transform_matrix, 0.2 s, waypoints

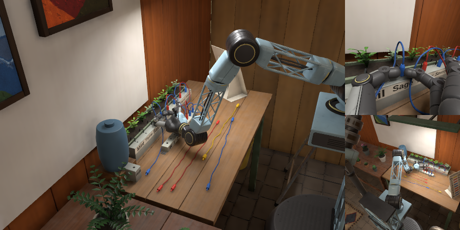R 892 145 893, 90 -44 -3, -44 -90 4, 6, tips 0 -17 158, 30 111 168, 0 13 159, -30 109 169. Base. Camera 168 1403 1750, 40 -76 -51, -90 -44 -3
matrix: 0.043 -0.443 0.895 0.892 0.026 -0.896 -0.444 0.145 0.999 0.042 -0.027 0.893; gripper: 0.006; thumb: 0.000 -0.017 0.158; index: 0.030 0.111 0.168; middle: 0.000 0.013 0.159; ring: -0.030 0.109 0.169
base: 0.000 0.000 0.000

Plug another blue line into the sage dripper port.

matrix: 0.050 -0.442 0.895 0.892 0.029 -0.896 -0.444 0.145 0.998 0.048 -0.032 0.892; gripper: 0.023; thumb: 0.000 -0.025 0.158; index: 0.030 0.123 0.159; middle: 0.000 0.021 0.160; ring: -0.030 0.122 0.159
